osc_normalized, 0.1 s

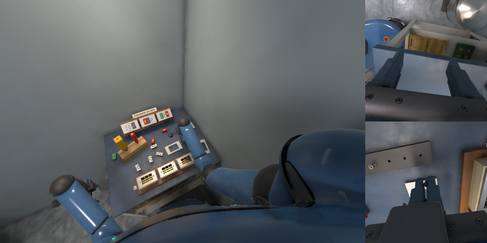R 531 -154 62, 0 0 -100, -98 -21 0, 8. L 341 400 94, 0 0 -100, 99 17 0, 72. Base. Camera 104 -22 851, 60 -18 -78, -28 -96 0

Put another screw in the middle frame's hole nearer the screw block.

[-0.104, 0.081, 0.026, 0.000, 0.000, 0.000, 0.89, 0.000, 0.000, 0.000, 0.000, 0.000, 0.000, -0.54, 0.000, 0.000, 0.000]
